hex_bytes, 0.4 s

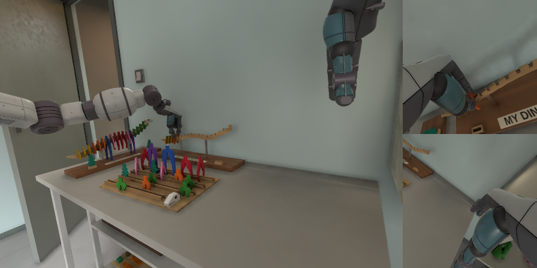R 233 12 358, 0 100 0, 51 0 86, 119, tips 21 -14 152, 30 130 154, 6 130 155. L -156 203 1138, 2 100 6, -53 6 -85, 3, tips 21 -42 153, 24 -75 155, 9 -56 79. Base. Camera 338, -1 18 98, 100 6 0

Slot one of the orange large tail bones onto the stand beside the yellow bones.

80080080080080080000080080080080080080080080080086186666980080888FDBB8098748007F078C7F680080184F800800800
